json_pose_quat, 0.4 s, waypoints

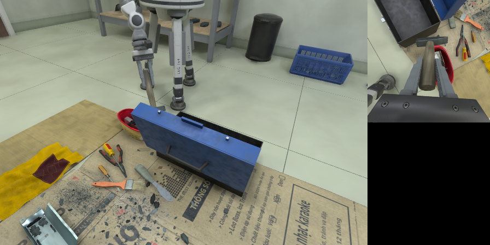R 390 -191 285, 37 9 -92, 22 -98 0, 28. Camera 1196 -264 696, -76 23 -61, 26 97 4
{"arm": {"position": [0.390, -0.191, 0.285], "rotation": [0.023, -0.975, -0.109, -0.192], "gripper": 0.028}}

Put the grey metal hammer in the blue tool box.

{"arm": {"position": [0.464, -0.114, 0.292], "rotation": [0.029, -0.974, -0.115, -0.193], "gripper": 0.000}}
